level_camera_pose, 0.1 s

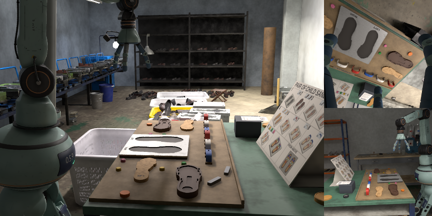R -133 110 1337, 0 100 0, 12 0 99, 142, tips 0 -82 147, 71 41 147, -71 41 147. Base. Camera 1299, 0 21 98, 100 1 0
R467527584500600500512500599142t500500500i500500500m500500500 B500500500

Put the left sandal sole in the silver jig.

R468529586500600500512500599133t500512500i490494500m510494500
